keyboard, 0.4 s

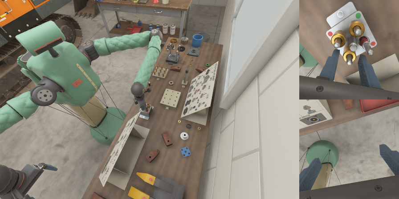R -500 624 19, 0 100 0, -42 0 -91, 110. L -129 870 525, 0 100 0, 40 0 -92, 36. Base. Camera 984, -7 83 56, 100 8 0

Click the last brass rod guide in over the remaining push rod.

L> d32 r39 w34 e6 z7
